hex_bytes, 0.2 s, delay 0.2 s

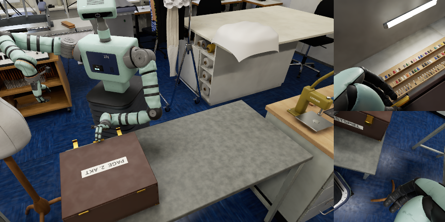R -644 611 952, 11 79 61, -14 62 -77, 34, tips 12 16 104, 18 63 105, 3 63 105. L -361 767 767, 0 36 -93, -15 92 35, 9, tips 13 -29 105, 18 -53 104, 3 -48 106. Base. Camera 935, -1 61 80, 100 2 0

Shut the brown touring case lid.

800800800800800800936800800800800800800800800800800811800800800800FFF800800800800800800800800800800800800
